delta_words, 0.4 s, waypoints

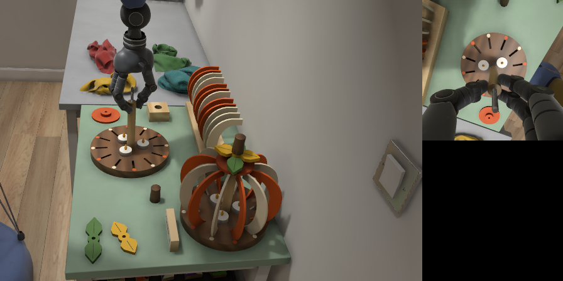R -141 649 1084, 0 100 0, -85 1 -52, 13, tips 0 -18 177, 15 18 178, -15 16 178. Base. Camera 830, 8 57 82, 99 -13 0

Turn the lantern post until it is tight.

R left 1 near 4 cw 45 close 13t500507497i500495499m500495498 B500500500
